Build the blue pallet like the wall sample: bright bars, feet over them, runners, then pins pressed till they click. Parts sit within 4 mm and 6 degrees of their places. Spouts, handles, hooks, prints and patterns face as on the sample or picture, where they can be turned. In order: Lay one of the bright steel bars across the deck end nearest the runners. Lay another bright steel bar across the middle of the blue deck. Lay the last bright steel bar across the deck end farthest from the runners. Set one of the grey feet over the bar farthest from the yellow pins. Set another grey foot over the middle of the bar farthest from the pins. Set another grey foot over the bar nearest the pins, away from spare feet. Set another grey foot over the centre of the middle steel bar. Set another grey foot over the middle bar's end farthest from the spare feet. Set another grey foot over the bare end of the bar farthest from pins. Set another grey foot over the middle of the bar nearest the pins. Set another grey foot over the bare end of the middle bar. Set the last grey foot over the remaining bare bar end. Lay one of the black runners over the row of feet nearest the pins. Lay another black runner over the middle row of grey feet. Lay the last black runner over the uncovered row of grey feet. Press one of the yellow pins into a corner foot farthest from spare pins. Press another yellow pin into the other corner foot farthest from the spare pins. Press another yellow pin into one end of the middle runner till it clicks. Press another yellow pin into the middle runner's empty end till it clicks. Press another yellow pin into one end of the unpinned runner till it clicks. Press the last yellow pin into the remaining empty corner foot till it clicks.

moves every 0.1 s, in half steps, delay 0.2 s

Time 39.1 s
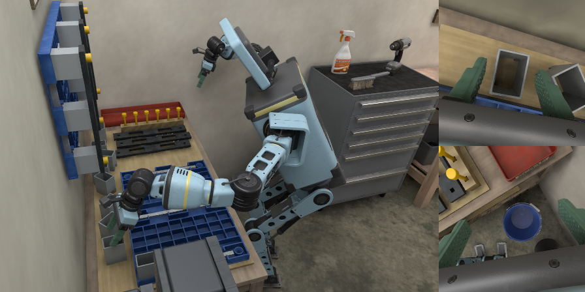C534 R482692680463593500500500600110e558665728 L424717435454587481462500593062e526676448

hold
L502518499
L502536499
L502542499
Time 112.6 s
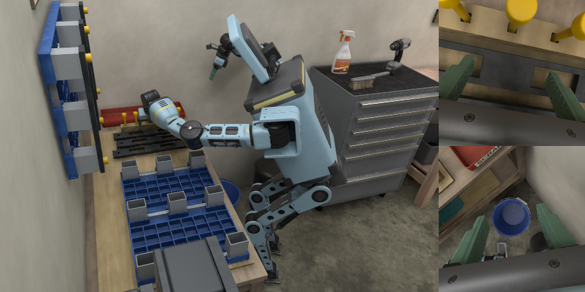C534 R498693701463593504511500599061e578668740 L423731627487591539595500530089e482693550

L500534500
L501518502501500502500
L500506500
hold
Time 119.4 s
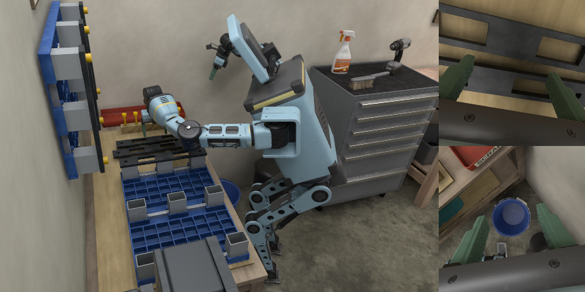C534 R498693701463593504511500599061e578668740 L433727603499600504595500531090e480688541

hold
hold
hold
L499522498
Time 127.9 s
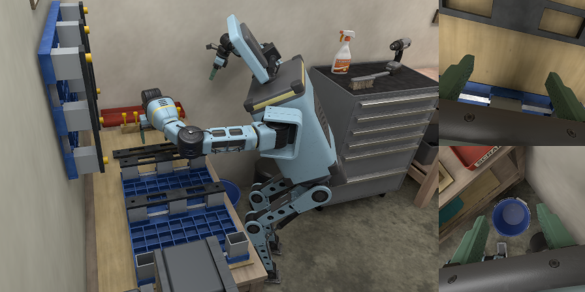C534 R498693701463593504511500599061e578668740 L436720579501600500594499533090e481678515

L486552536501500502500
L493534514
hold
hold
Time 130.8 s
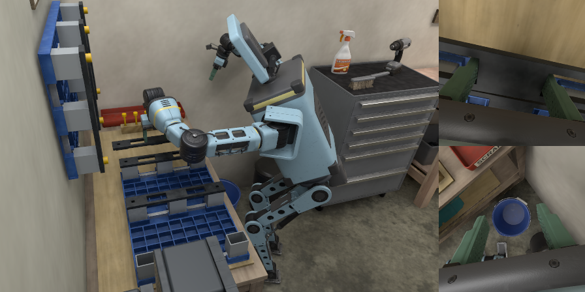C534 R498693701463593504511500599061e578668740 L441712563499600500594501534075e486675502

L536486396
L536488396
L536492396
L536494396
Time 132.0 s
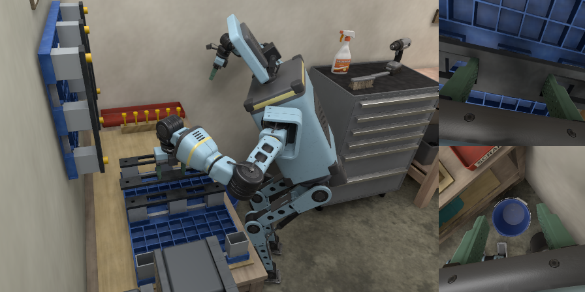C534 R498693701463593504511500599061e578668740 L466707495499600500595501532075e530675458

L538510398
L536512396500500500500e562500485
L536512396e554504490
L536514399
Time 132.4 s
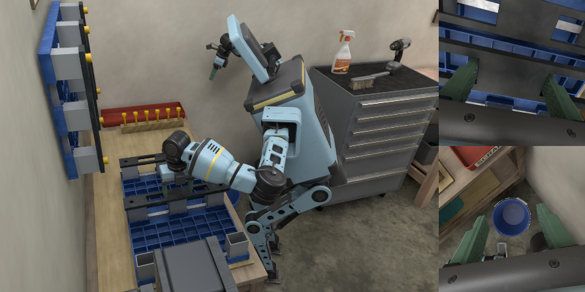C534 R498693701463593504511500599061e578668740 L474709472500600500595500532075e546674453

L536516399
L536516399
L535518405500502500500
L529518421
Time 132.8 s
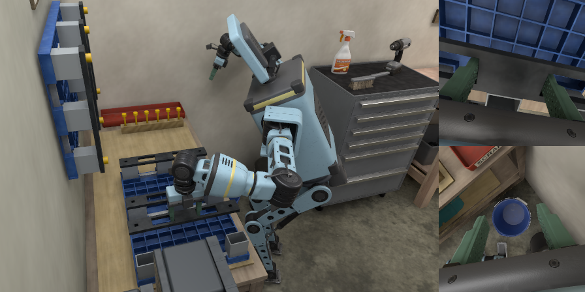C534 R498693701463593504511500599061e578668740 L482713449500600500595500532075e557674451

L521516438
L513510465
hold
hold
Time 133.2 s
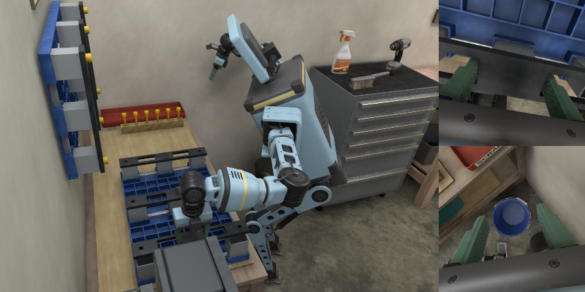C534 R498693701463593504511500599061e578668740 L489717432500600501595500531075e562673451

L498498501
hold
L503502501
L503504501498498501500
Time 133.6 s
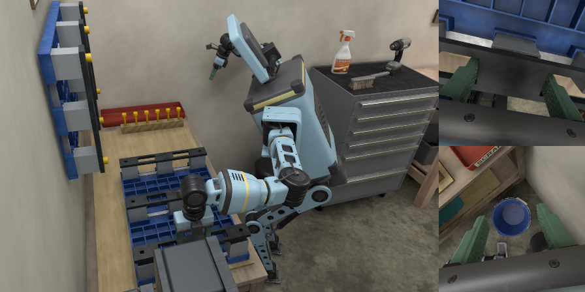C534 R498693701463593504511500599061e578668740 L489717430500600500595500531075e563673451

L503512501e504506499
L503520501e502510499
L500524500e503502501
L500522500
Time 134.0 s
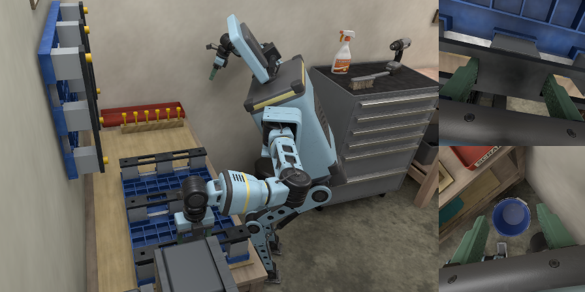C534 R498693701463593504511500599061e578668740 L490720430500600499595501532075e563674451

L501512502
hold
L502506499
hold
L502506499499500498515
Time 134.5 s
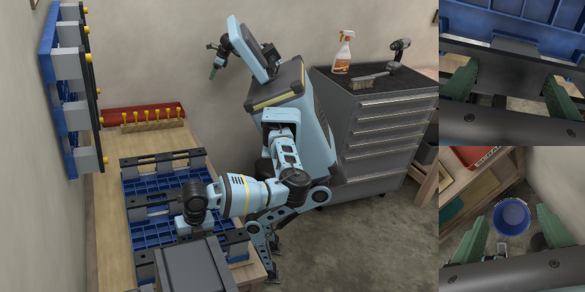C534 R498693701463593504511500599061e578668740 L490722430499600500595501532075e564674451

L500504500
L498498501500500500500
hold
L501492502
L499464503
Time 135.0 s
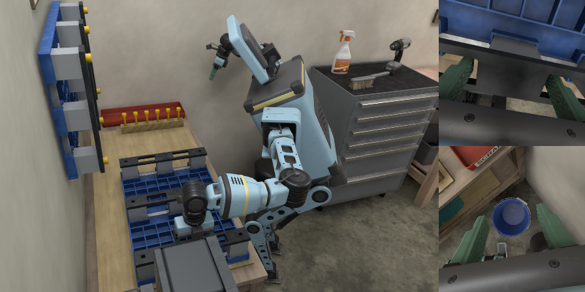C534 R498693701463593504511500599061e578668740 L490723430500600500595500532090e564674451

L496436512501498502500
L486434543504496502500
L475448577507496503500e480508499
L468466596508494502500
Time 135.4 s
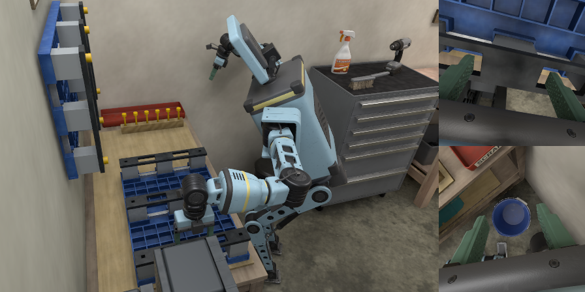C534 R498693701463593504511500599061e578668740 L489717431499600500595501532090e563673451

L464478601508492502500
L465486603508494502500
L466486604509494503500
L467490602511492505500
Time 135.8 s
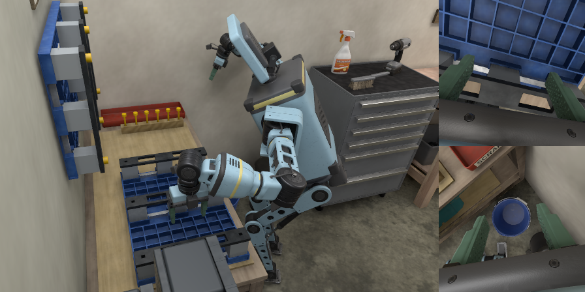C534 R498693701463593504511500599061e578668740 L483707451497600505593501537090e558674451

L467494602509492503500
L464494604509494503500
L464494604509494503500
L465496603511492505500
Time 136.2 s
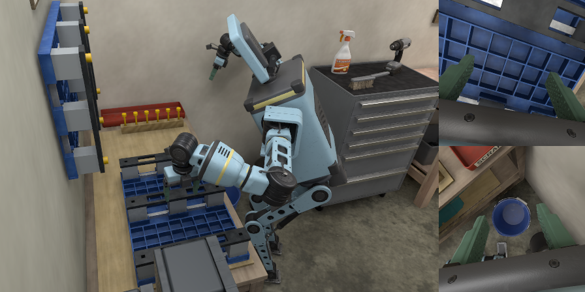C534 R498693701463593504511500599061e578668740 L476704471494599511591501541090e550674452

L467498602509492506500
L465500603509492506500
L464500604509494503500
Re502500499 L464500604509494503500e436498526
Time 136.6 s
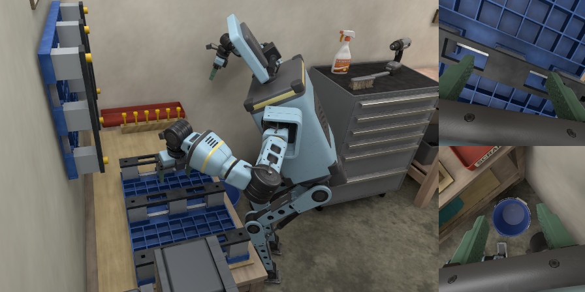C534 R498693701463593504511500599061e578668740 L467703496490598517588501547090e539674455

L465500603509492506500
L466498600509492506500
L465502603508494504500
L464502604509494506500
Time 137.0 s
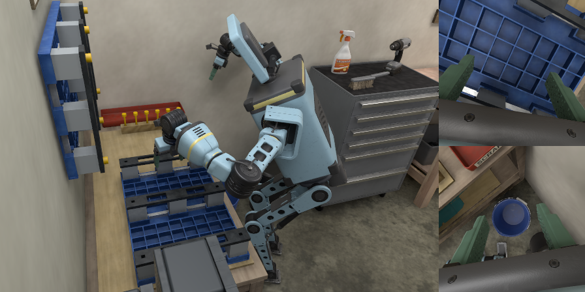C534 R498693701463593504511500599061e578667740 L459703519485596523586501552090e524674460

L464502601509492506500
L464502601509492506500e440500550
L465504603509492506500e440494557
L465502603509494506500
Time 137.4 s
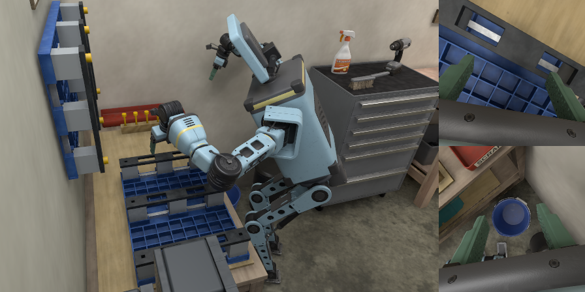C534 R498693701463593504511500599061e578667740 L452703542481594528583500556090e510675470

L465502603509494506500
L465506603507492507500
L464504601507492507500
L465504603509492506500
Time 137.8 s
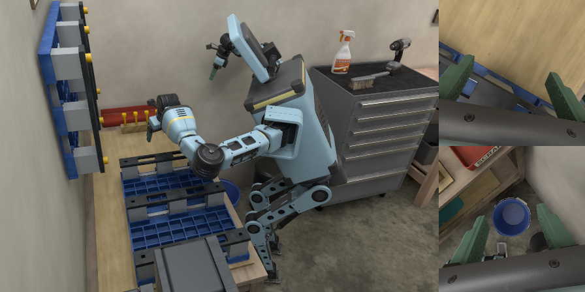C534 R498693701463593504511500599061e578667740 L444704564475591532579500561090e497675484

L464504601509492506500
L464506601507494507500e466498578
L464506604507494507500
L464504601507492507500
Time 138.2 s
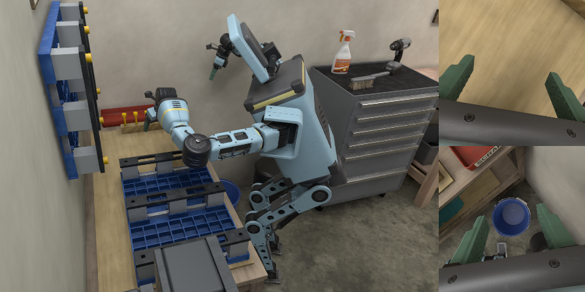C534 R498693701463593504511500599061e578667740 L436705587469588536576500566090e486676500

L466506600507492507500
L464508601507492507500
L464508601507492507500
L464508597507494507500
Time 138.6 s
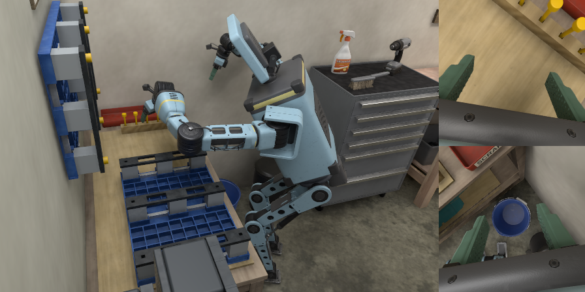C534 R498693701463593504511500599061e578667740 L428706609463585538572500569090e480676520

L466508593507494507500
L471510579504494507500
L478510560503494505500
L486506533
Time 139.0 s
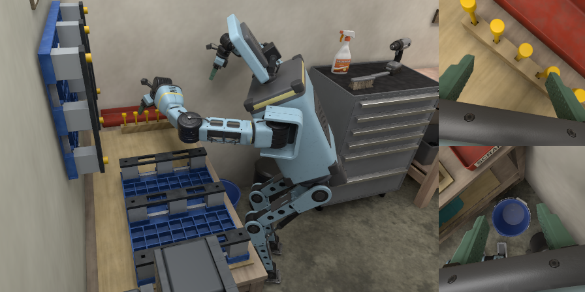C534 R498693701463593504511500599061e578667740 L421708629458581540569500573090e480677542

hold
L499498498501500502500
hold
L499500498
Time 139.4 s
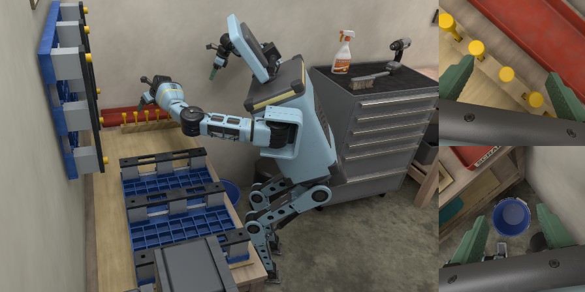C534 R498693701463593504511500599061e578668740 L417710640455579540566500575090e481677552

hold
hold
L500500500500500500460
L500500500500500500460
L500500500500500500460
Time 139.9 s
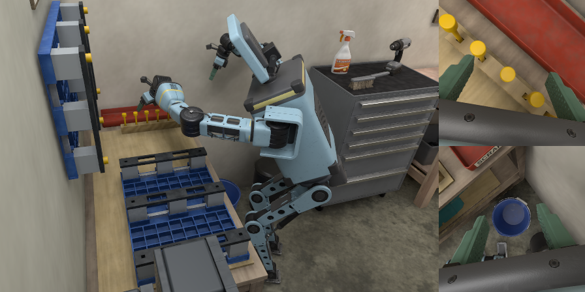C534 R498693701463593504511500599061e578668740 L417710639454579541566500575090e481677551

L500500500500500500464
hold
hold
hold
